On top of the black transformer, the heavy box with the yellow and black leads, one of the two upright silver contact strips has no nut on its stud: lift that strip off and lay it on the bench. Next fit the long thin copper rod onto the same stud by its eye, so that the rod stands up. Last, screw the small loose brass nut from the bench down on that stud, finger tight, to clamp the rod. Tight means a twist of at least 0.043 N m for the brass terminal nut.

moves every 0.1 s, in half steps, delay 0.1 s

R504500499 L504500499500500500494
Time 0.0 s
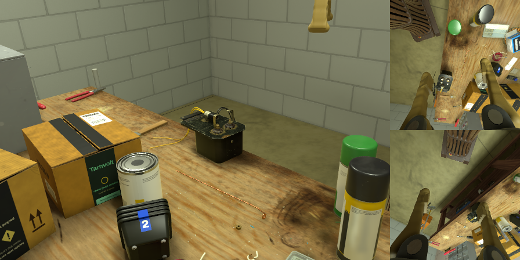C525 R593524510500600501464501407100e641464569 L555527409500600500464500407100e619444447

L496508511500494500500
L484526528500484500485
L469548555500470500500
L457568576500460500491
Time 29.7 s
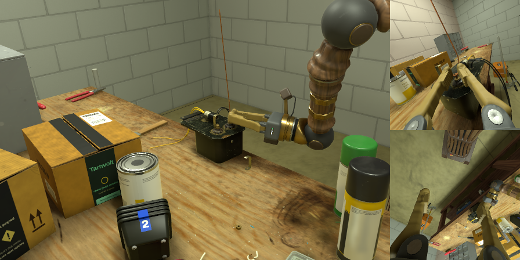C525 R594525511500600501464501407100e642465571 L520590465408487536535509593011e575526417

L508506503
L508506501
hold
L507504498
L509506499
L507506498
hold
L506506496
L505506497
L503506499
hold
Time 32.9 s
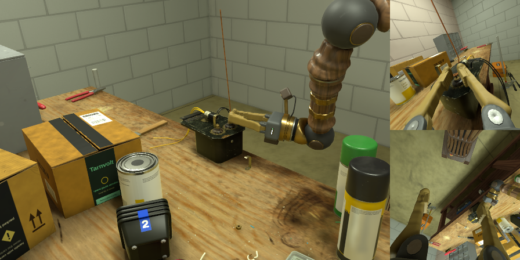C525 R594525512500600501464501407100e642465571 L520590465408487537536509593011e575526416

hold
L499506496
L499506497
L498506499
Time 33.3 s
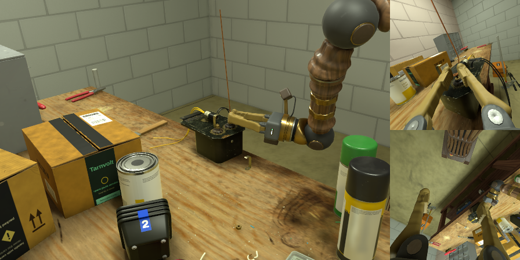C525 R594525512500600501464501407100e642465571 L520590465408487536536509593011e575526416

L499506502
L501506504
hold
R501500498 L502506507
L504504506
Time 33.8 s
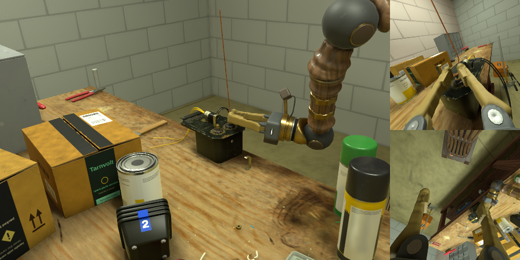C525 R594525511500600501464501407100e642465571 L520590465407487536535509593011e575526416

L506506506
L507504504
L504500499
L504500499
L504502499
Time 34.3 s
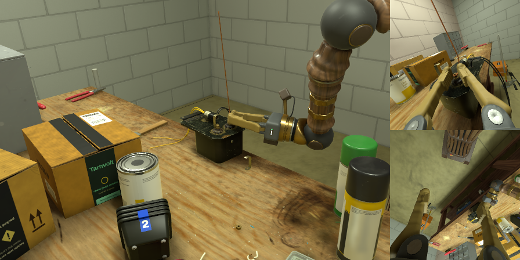C525 R594525511500600501464501407100e642465571 L520591466407488536535509593011e575526416

L504506499499500497500
L504508499
L504508499499500497500
L504508499499502497500
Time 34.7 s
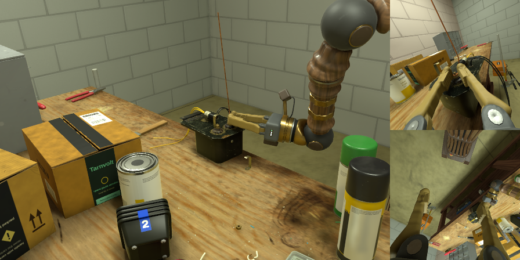C525 R594525511500600501464501407100e642465571 L520591466407489536535509593011e575526416

L504508501
L504508501499502496500
L504508499
hold
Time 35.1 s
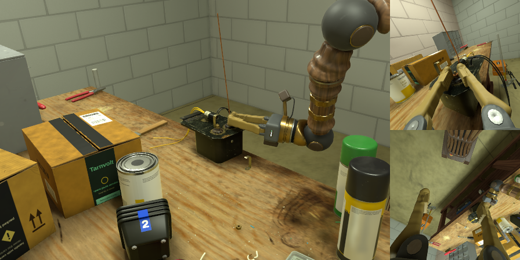C525 R594525511500600501464501407100e642465571 L520592465407489536535509593011e575527416

L504506499
hold
R502500501 L503498499500500500500
hold
hold
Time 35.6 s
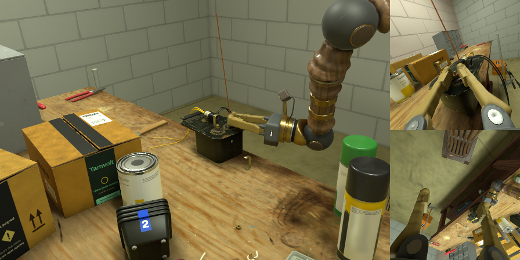C525 R594525511500600501464501407100e642465571 L520592465407490536535508593011e575526416

R504500499
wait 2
L503504499
L503510499
L503516499
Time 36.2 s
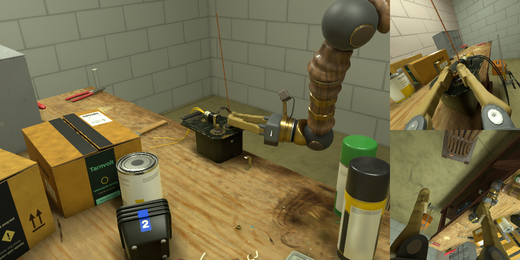C525 R594525512500600501464501407100e642465571 L520592465407490536535508593011e575526416

L503518499
hold
L503516499
hold
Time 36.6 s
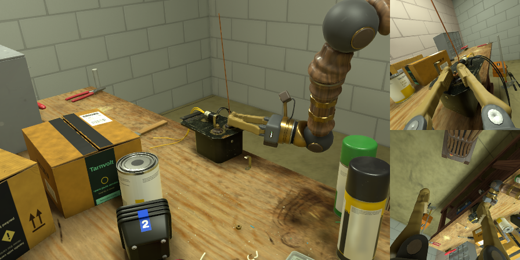C525 R594525512500600501464501407100e642465571 L520592465407488536535508593011e575528416

L503514499
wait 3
L503510499
L503508499497500495510
hold
hold
L502502501498500499500
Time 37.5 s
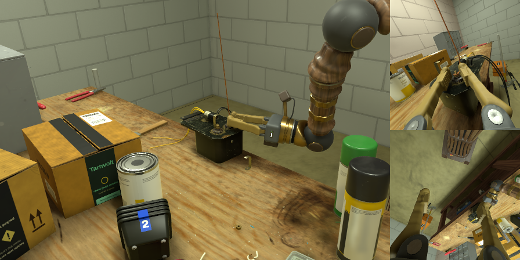C525 R594525512500600501464501407100e642465571 L520592465407489536535508593017e575527416

L503500499
hold
hold
hold
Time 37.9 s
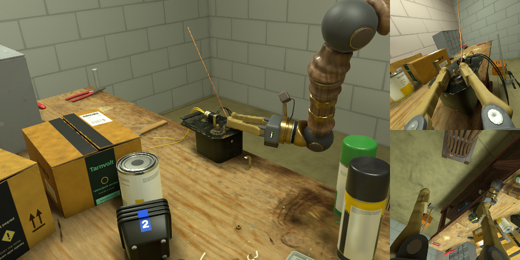C525 R594525512500600501464501407100e642465571 L520593465407490536535508593021e575527416

hold
hold
L520484492
L535468484499502497500
L549450481497508491500
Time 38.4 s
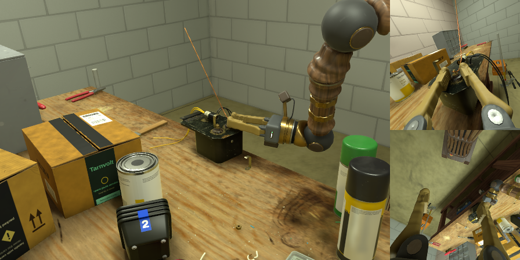C525 R594525512500600501464501407100e642465571 L520593465407490536535508593021e575527416

L556442479492516480500
L554438482487528468500
L552438484483538456500e528356442
L549442485479544451500
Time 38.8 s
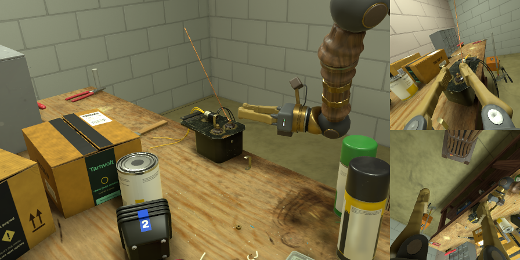C525 R594525512500600501464501407100e642465571 L528584462409500542542508590021e576515407

L546448484476550452500
L541460486472554457500
L532472487470558463500
L523484489468562470500e530432499
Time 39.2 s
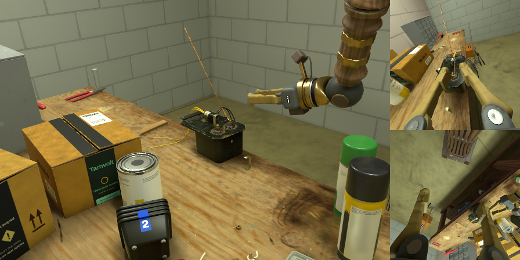C525 R594525512500600501464501407100e642465571 L535576461427528563566504575021e585490397

L515494488467564478500e509454524
L508500488468566483500e488466561
L506504487467566485500e469478599
L510506491467566487500e460486624
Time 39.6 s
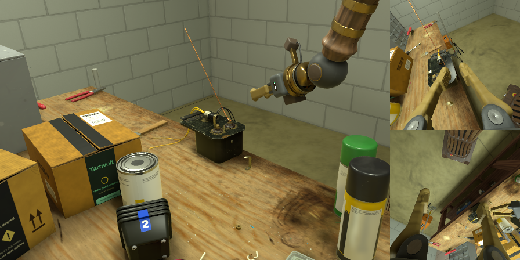C525 R594525512500600501464501407100e642465571 L537574460458548577589503546021e591478396

L513504494465568490500e457498633
L513504494466568495500e458514630
L511504491465568499500
L510502491466568501500
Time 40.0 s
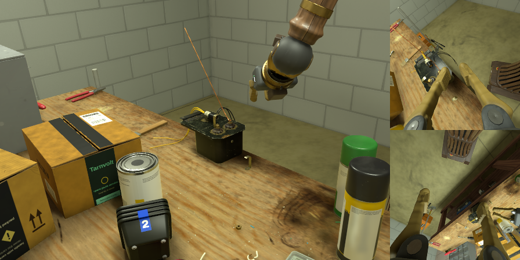C525 R594525512500600501464501407100e642465571 L538575459487562577599503515021e587474413

L510502491467568504500
L508502488468568506500
L508502488469566511500
L506502487470566513500
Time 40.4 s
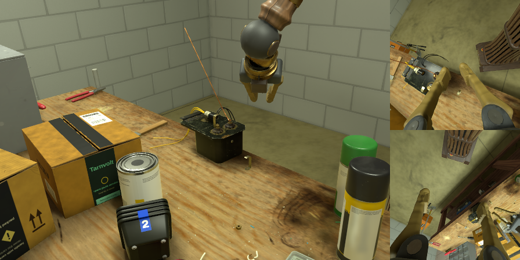C525 R594525512500600501464501407100e642465571 L539575457516577562596503471021e584475427

L504500489471566516500
L503500491475568519500
L501500490475568523500
L501500490478568526500
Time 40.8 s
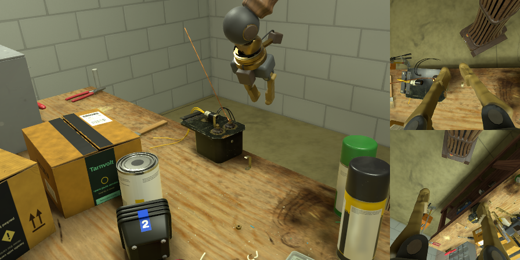C525 R594525512500600501464501407100e642465571 L539576455529587539578502437021e584476437

L499498489480566527500
L499498489482566528500
L498498489484566528500e502512549
L497500491488568530500
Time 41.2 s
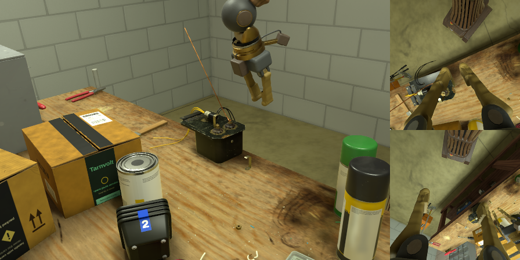C525 R594525512500600501464501407100e642465571 L539576454526595518548503413021e587474445

L496498492492568531500
L498500493495568532500
L496498492499566534500
L495500496501566534500
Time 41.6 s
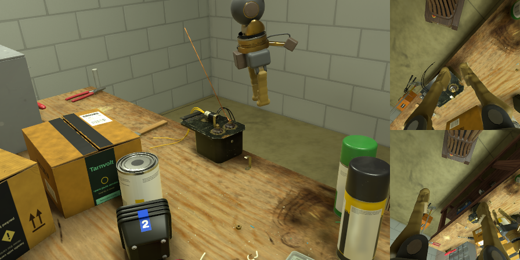C525 R594525512500600501464501407100e642465571 L537576453514599504511503401021e590469449

L489502501501566534500
L479514512505566535500
L465526524509564537494
L446542541515562537500
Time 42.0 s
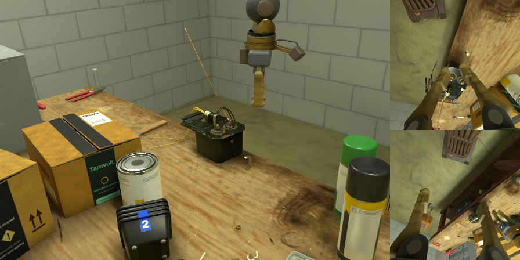C525 R594525512500600501464501407100e642465571 L536577453498600503478502402021e593465445

L432552551517558537495
L434552552516550533500
L445544543514538526500
L468526527509524516500
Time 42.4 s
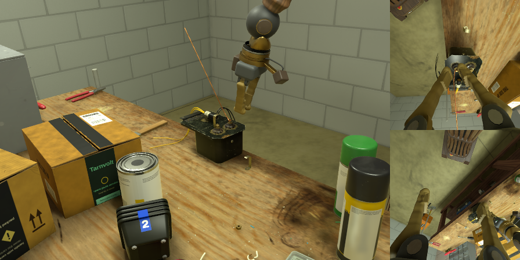C525 R594525512500600501464501407100e642465571 L527584459481597514445501416014e587471437

L485512512
hold
hold
hold
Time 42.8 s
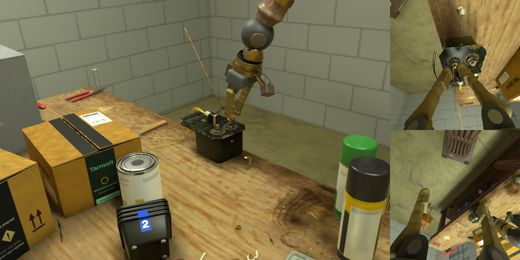C525 R594525512500600501464501407100e642465571 L521588464475594522434500425014e583476433

hold
L503500497502502501494
L501502496501506503500
L501508496501510503500
L501510496499512502500
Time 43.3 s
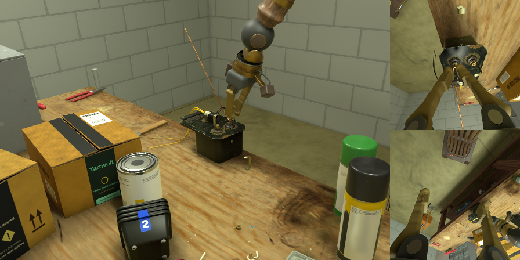C525 R594525512500600501464501407100e642465571 L521589464475594523433500426005e583477432

L503512497500512500500
L503510497500510500500
L503506497500508500500
L503502497
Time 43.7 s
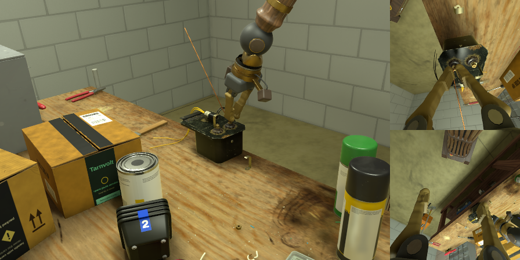C525 R594525512500600501464501407100e642465571 L520591464476594525428500430005e582479430

hold
L504500499
hold
hold
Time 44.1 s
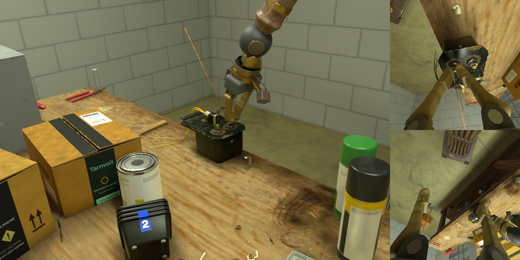C525 R594525512500600501464501407100e642465571 L520591464476594525427500432005e582480429

hold
L505500497
L505502497
L505504497
L505506497
hold
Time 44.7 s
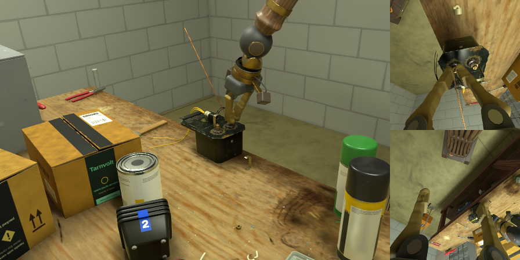C525 R594525512500600501464501407100e642465571 L521592464476594525427500432005e581480429

L505504497
L503504499
L503504499
L503504499
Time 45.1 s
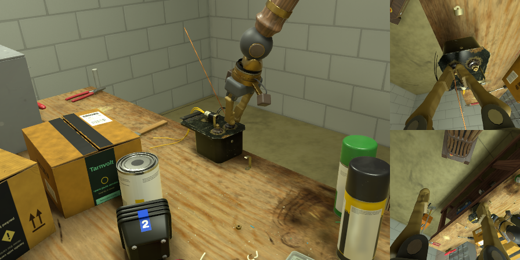C525 R594525512500600501464501407100e642465571 L521593464476594525427500432004e581481429

L503504499
hold
L503502497
hold
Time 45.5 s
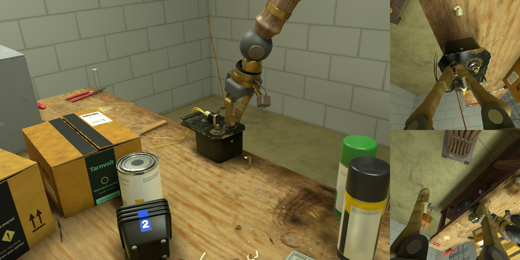C525 R594525512500600501464501407100e642465571 L521594464476594525427500432005e581481429

hold
hold
hold
hold
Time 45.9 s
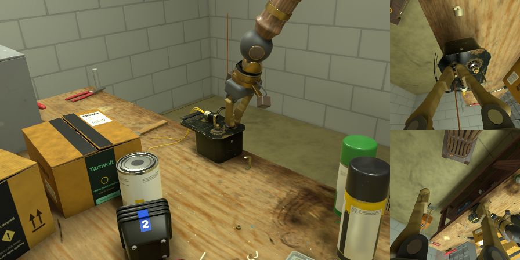C525 R594525512500600501464501407100e642465571 L521594464476594525427500432005e581482429

L504498499500494500500
L504500499500488500500
L504500499500478500500
L504500499500470500500
L504500499500466500500
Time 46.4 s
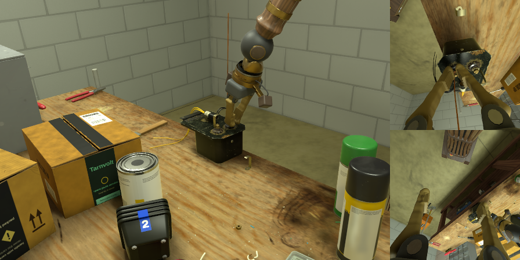C525 R594525512500600501464501407100e642465571 L521594464475594524431500428005e581481431

L504500499500464500500
L504500499500466500500
L504500499500472500500
L503500499500482500500
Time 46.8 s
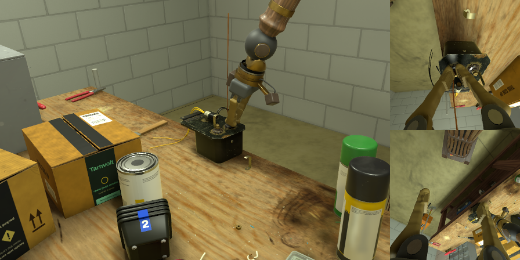C525 R594525512500600501464501407100e642465571 L521594464471594519444500417005e582479437

hold
hold
hold
hold
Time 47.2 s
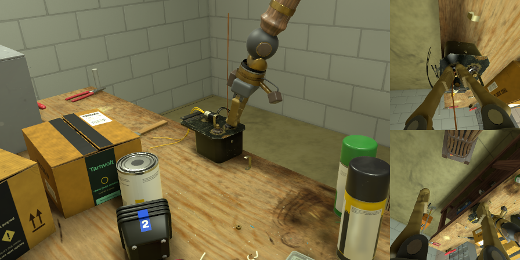C525 R594525512500600501464501407100e642465571 L521594464469594516453500412005e583479440

L503498497502500501507
L503496497
hold
hold
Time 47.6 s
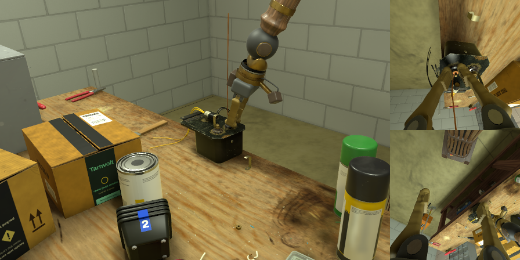C525 R594525512500600501464501407100e642465571 L521594464469594517453500412013e583479440

hold
hold
hold
L514480490
L526462479
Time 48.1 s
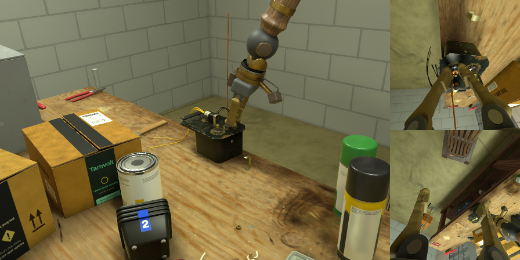C525 R594525512500600501464501407100e642465571 L521594464469594517453501412013e583479439

L536446463498498499500
L539446448499496497500
L539458422496494494500
L537472396493490489500
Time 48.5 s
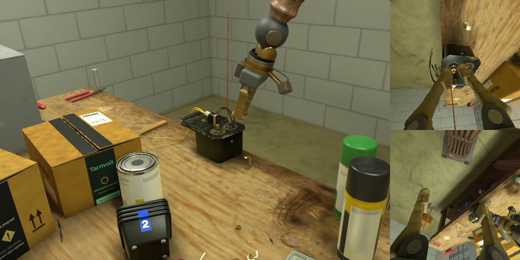C525 R594525512500600501464501407100e642465571 L526586458470594516454500411013e586471436

L532488374492488487500
L523498364492488485500
L509510362492488485500
L492518362492490487500
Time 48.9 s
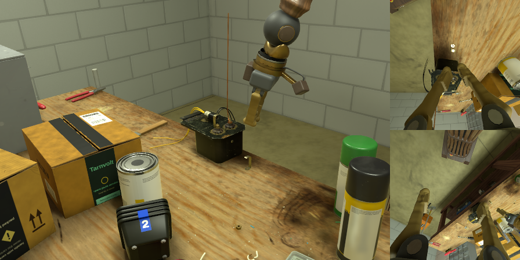C525 R594525512500600501464501407100e642465571 L530584442475596512459500409013e589467427

L478528364494490487500
L471532366495492490500
L467534366495492490500
L466534368495494490500
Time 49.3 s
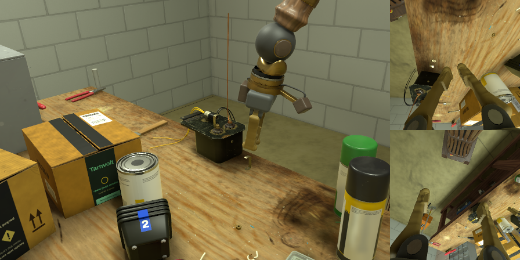C525 R594525512500600501464501407100e642465571 L526589418482598507464500407013e587473416

L466534370495494490500e460602470
L466538375495494490503
L473558394496494492503
L481578418496494494500
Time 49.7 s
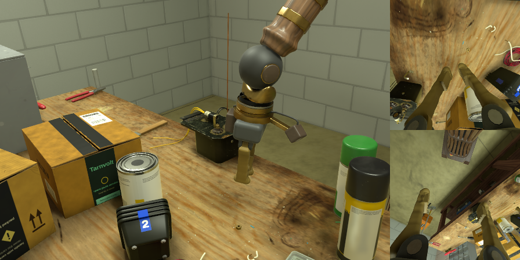C525 R594525512500600501464501407100e642465571 L520595397488599505467501405016e583484407

L492584449
L500574475
L504546493
L507522498
